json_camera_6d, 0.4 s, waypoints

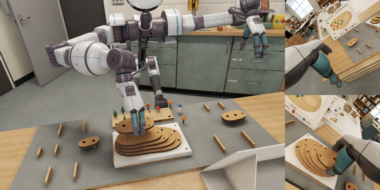R -25 111 765, 3 83 55, 26 53 -81, 76, tips 22 9 153, 30 105 155, 6 106 155. L 562 -231 1014, 6 86 51, -15 -50 85, 119, tips 21 14 152, 30 -130 154, 6 -130 154. Base. Camera 1393, -6 -86 -51
{"right": {"position": [-0.025, 0.111, 0.765], "rotation": [0.966, -0.164, 0.200, 0.257, 0.527, -0.810], "gripper": 0.076, "thumb": [0.022, 0.009, 0.153], "index": [0.030, 0.105, 0.155], "middle": [0.006, 0.106, 0.155]}, "left": {"position": [0.562, -0.231, 1.014], "rotation": [-0.987, 0.128, -0.099, -0.150, -0.498, 0.854], "gripper": 0.119, "thumb": [0.021, 0.014, 0.152], "index": [0.030, -0.130, 0.154], "middle": [0.006, -0.130, 0.154]}, "base": [0.000, 0.000, 0.000]}

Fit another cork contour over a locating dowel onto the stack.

{"right": {"position": [-0.024, 0.117, 0.768], "rotation": [0.968, -0.154, 0.200, 0.252, 0.525, -0.813], "gripper": 0.061, "thumb": [0.023, 0.025, 0.153], "index": [0.030, 0.094, 0.155], "middle": [0.006, 0.100, 0.154]}, "left": {"position": [0.562, -0.231, 1.014], "rotation": [-0.987, 0.128, -0.099, -0.150, -0.498, 0.854], "gripper": 0.119, "thumb": [0.021, 0.013, 0.152], "index": [0.030, -0.130, 0.154], "middle": [0.006, -0.130, 0.154]}, "base": [0.000, 0.000, 0.000]}
